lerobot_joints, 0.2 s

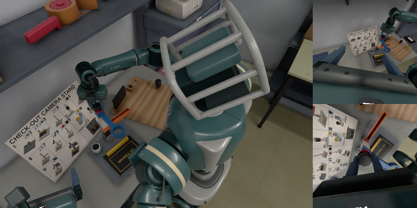R joints 92 -8 -83 63 -91 96 121, 473 110 297, 1 1 -100, -77 -64 -2, 36. L joints 121 126 -55 122 -50 91 -20, 210 432 537, 80 -34 -50, -46 -88 -14, 110. Torso joints 481. Base. Camera -97 400 1039, 39 -49 -78, -79 -62 -1
{"right_j1.pos": 92.3, "right_j2.pos": -7.6, "right_j3.pos": -83.3, "right_j4.pos": 63.3, "right_j5.pos": -91.1, "right_j6.pos": 95.7, "right_j7.pos": 121.1, "right_grip.pos": 32, "left_j1.pos": 120.7, "left_j2.pos": 126.5, "left_j3.pos": -55.1, "left_j4.pos": 122.3, "left_j5.pos": -50.5, "left_j6.pos": 91.1, "left_j7.pos": -19.6, "left_grip.pos": 100, "t1.pos": 481.1, "forward.pos": 0.0, "left.pos": 0.0, "turn_left.pos": 0.0}

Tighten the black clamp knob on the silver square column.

{"right_j1.pos": 92.4, "right_j2.pos": -7.7, "right_j3.pos": -83.5, "right_j4.pos": 63.4, "right_j5.pos": -91.3, "right_j6.pos": 95.9, "right_j7.pos": 122.8, "right_grip.pos": 53, "left_j1.pos": 120.7, "left_j2.pos": 126.5, "left_j3.pos": -55.1, "left_j4.pos": 122.3, "left_j5.pos": -50.5, "left_j6.pos": 91.1, "left_j7.pos": -19.6, "left_grip.pos": 100, "t1.pos": 481.1, "forward.pos": -0.1, "left.pos": -0.1, "turn_left.pos": 0.0}
